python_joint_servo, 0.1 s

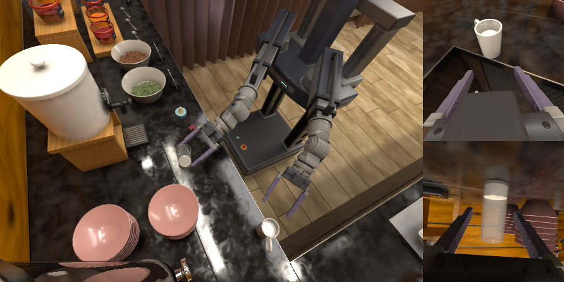R joints -40 120 126 -46 -39 53, 758 281 63, 89 15 -44, -17 98 0, 80. L joints 43 31 17 18 -37 -22, 550 571 30, 71 40 -58, 49 -87 0, 80. Torso joints 598. Camera 868 595 715, -28 -43 -86, -90 43 8
right.servo_j([-0.693, 0.120, 0.126, -0.798, -0.674, 0.918])
right.gripper.move(0.080)
left.servo_j([0.743, 0.031, 0.017, 0.311, -0.648, -0.381])
left.gripper.move(0.080)
torso.move(0.598)

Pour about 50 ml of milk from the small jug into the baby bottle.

right.servo_j([-0.725, 0.093, 0.099, -0.868, -0.659, 0.917])
left.servo_j([0.722, 0.055, 0.042, 0.284, -0.639, -0.347])
